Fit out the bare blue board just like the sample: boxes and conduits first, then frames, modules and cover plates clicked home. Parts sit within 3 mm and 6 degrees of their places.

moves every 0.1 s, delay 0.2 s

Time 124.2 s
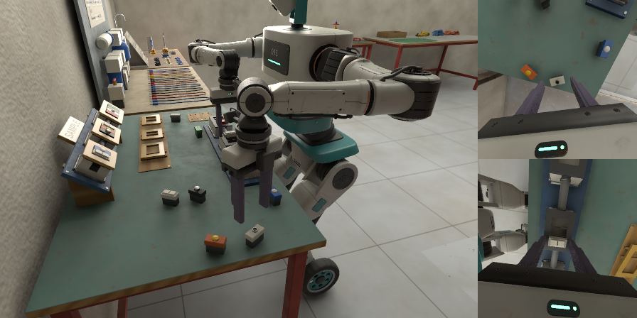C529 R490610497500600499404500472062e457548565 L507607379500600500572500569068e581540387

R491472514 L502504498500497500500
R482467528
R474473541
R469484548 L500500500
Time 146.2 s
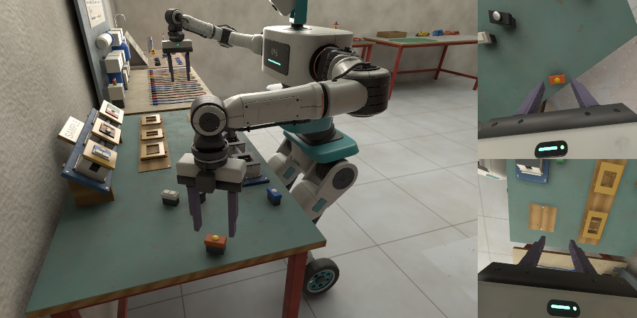C529 R430583590500600500404500471062e483541637 L486612371500600500597500477068e559539387

L500514500
L500509500
hold
hold
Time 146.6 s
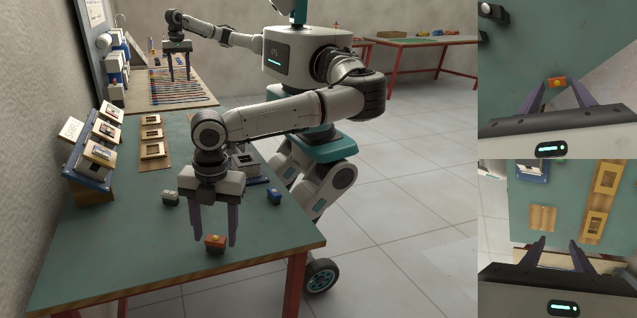C529 R430583590500600500404500471062e483541637 L486619370500600500597500477068e558541387

L500500500
hold
L500500500500500500460
L500500500500500500460
L500500500500500500460
hold
L500500500500500500460
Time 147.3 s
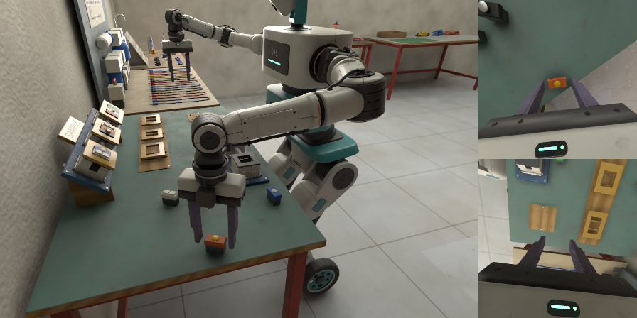C529 R430583590500600500404500471062e483541637 L486619370500600500597500477068e558541387

L500500500500500500490
L500499500500500500490
L500491500500500500490
L500481502
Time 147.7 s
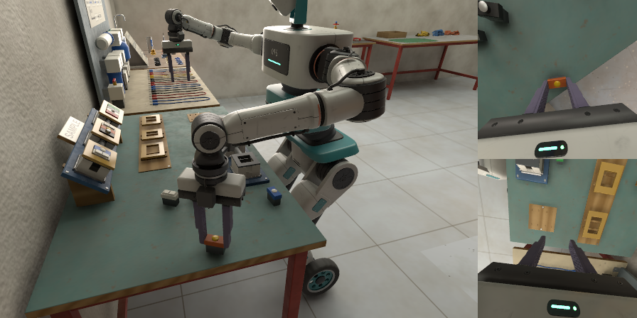C529 R430583590500600500404500471062e483541637 L486619370500600500597500477045e558541387

L501468513500499500500
L502461527500497499500
L502468543500495499500
L503481554500493500500
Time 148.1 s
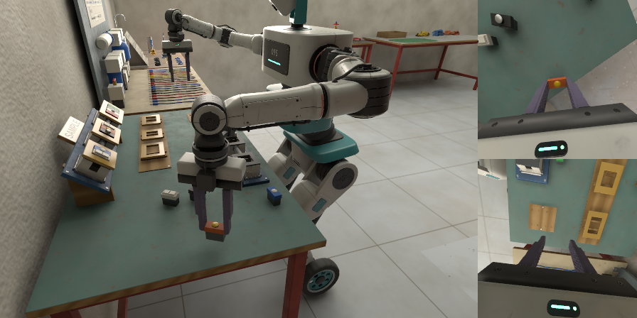C529 R430583590500600500404500471062e483541637 L486612373499600500597501478045e560539387

L503491560501492500500e503494500
L503495562501492500500e496494501
L503497563501492499500e490495502
L504497564501492499500e484493504
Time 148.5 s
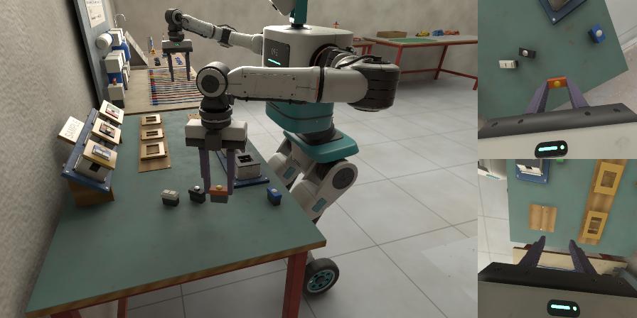C529 R430583590500600500404500471062e483540637 L487601398499600499599500489045e562536387

L503497564502492500500
L503496563501492500500
L504497563501492499500
L503497563501492500500e467488513
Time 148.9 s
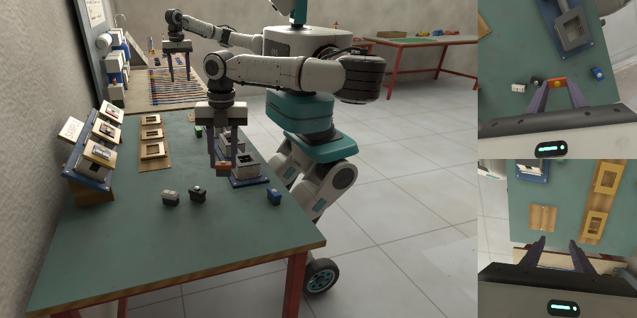C529 R430583590500600500404500471062e483541637 L488600425500600499600500501045e556533389

L503497563501492500500
L503496562501492500500
L503496563501492500500
L503496562501493500500
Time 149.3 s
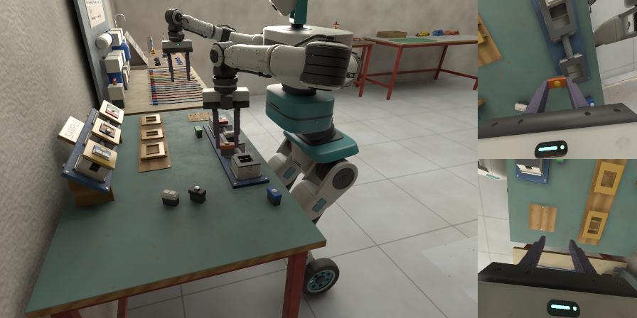C529 R430583590500600500404500471062e483541636 L490598452500600499599500513045e541528395

L504497558501493500500e463486533
L503499552501493500500
L502502542501494500500
L501504533501496500500
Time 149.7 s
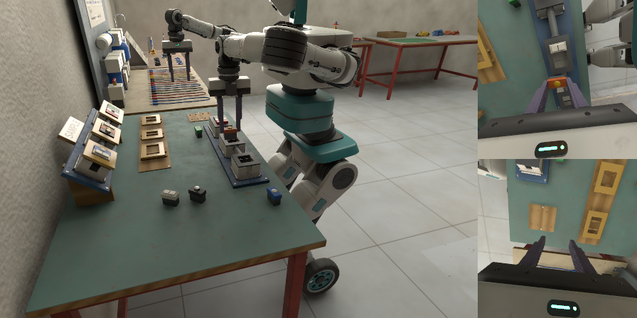C529 R430583590500600500404500471062e483541637 L491597478500600499597500523045e523523408

L501506520501497500500
L500507510
L500505504
hold
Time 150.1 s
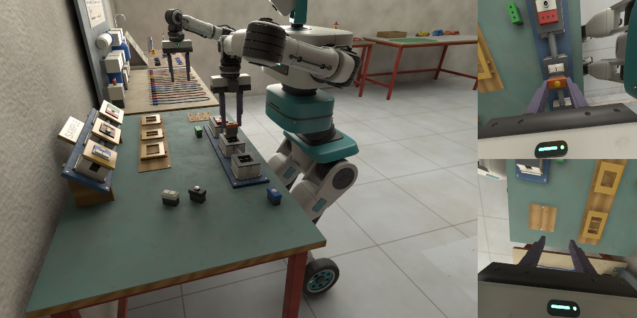C529 R430583590500600500404500471062e483541637 L492599491500600499596500529045e513521419

hold
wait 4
L500502499
L500506499500500501500
L500510500
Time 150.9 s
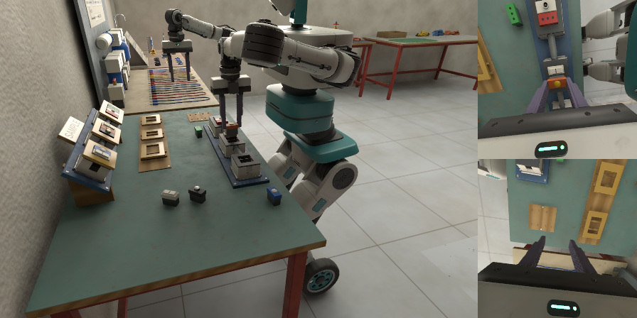C529 R430583590500600500404500471062e483541637 L492600491500600500596500529045e512522420

L500513500
L500514500
L500514500
L500514500
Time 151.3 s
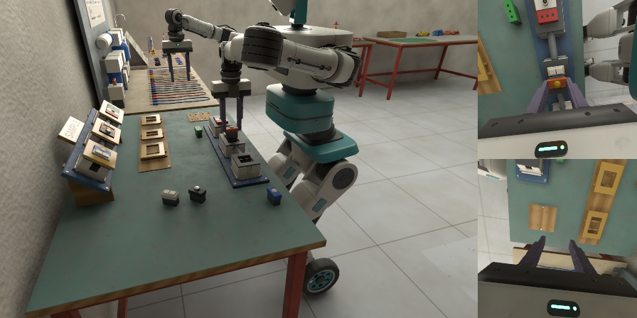C529 R430583590500600500404500471062e483541637 L492604491499600500596501529045e512524419

L500515499
L500517499
L500518499
L500519499
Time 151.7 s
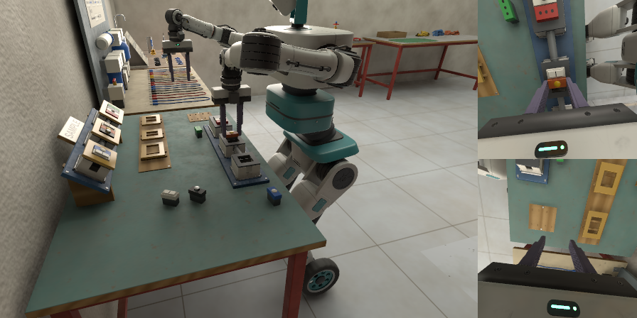C529 R430583590500600500404500471062e483541637 L492608491499600500596501529045e511526420

L500516499
hold
hold
hold
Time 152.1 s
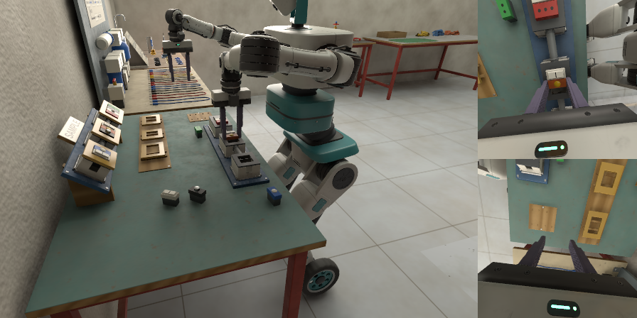C529 R430583590500600500404500471062e483541637 L492611491499600500596501529045e510528420

R499500499500500500506 L500507499500500500517
L500501499
R499500500 L500500499
R500500499
R503503493500505500500
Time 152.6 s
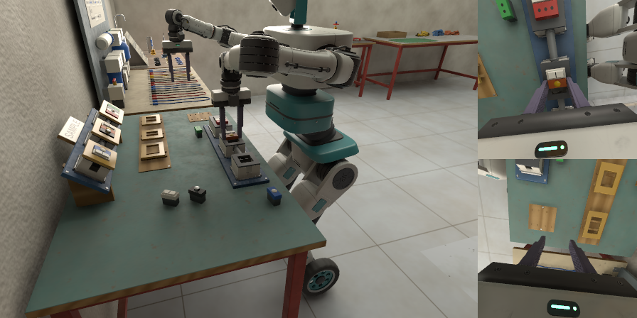C529 R430583590500600500404500471062e483541637 L492611491500600500596500529059e511528420

R506507485500511500500
R511513473500519500500
R516519461500527500500 L500498500
R519522455500532500500 L500492500
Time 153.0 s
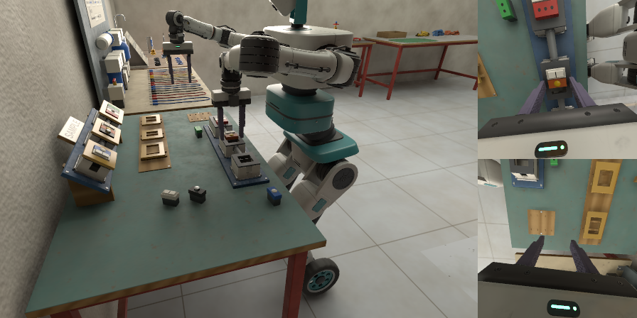C529 R432585585500600500402500483068e482541636 L492611491499600500596501529062e511528420

R520522453500534500500 L500483497e505490497
R520522452499535500500 L501473486e515484486
R521523452499535500500 L502468472e525484476
R520522452499535500500 L502473458e534492466
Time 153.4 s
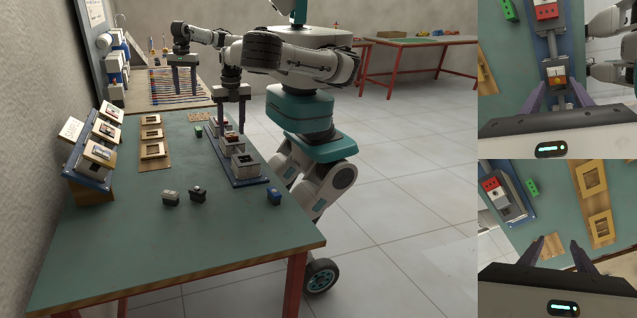C529 R440594565500600501405499530068e476543630 L492605490499600500596501529062e512525419

R520522453499534500500 L503482448500500499500e540500462
R519521456499532500500 L503489444e543504464
R517519460499529500500 L503491444
R514515467500524500500 L503492444
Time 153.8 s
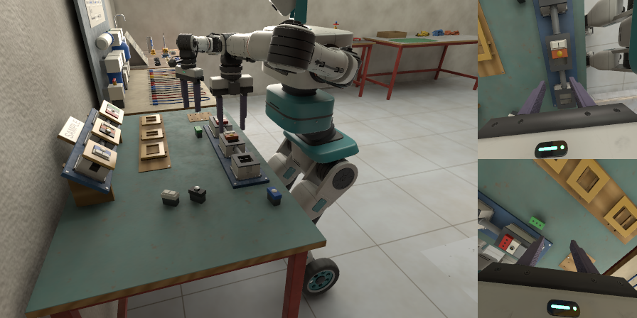C529 R448603547500600500427500569068e468547619 L493595473499600500596500529062e526522406

R510512474500519500500 L503492443
R507508483499513500500 L503492443
R504505490499508500500e497498492 L502491444
R502502496e499498498 L502491444
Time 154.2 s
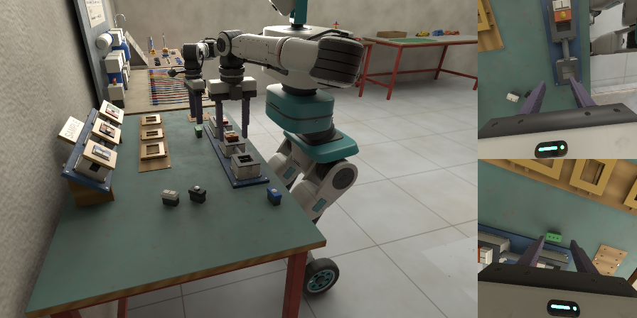C529 R455610531500600501459499591068e462550606 L495591446500600501596500529062e546526393

L503492443
L503492443
R500500500 L502492444
L502493448e517503498
